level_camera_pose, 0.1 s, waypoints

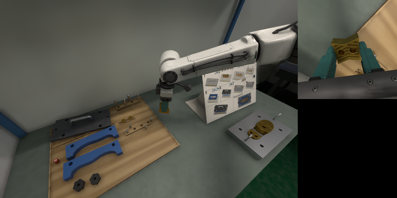R 77 419 416, 0 100 1, -14 1 -99, 47. Base. Head -35 42. Camera 539, 0 67 74, 100 0 0
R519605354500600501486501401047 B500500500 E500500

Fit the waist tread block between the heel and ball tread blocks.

R538601350500600500510500400038 B500499500 E501500
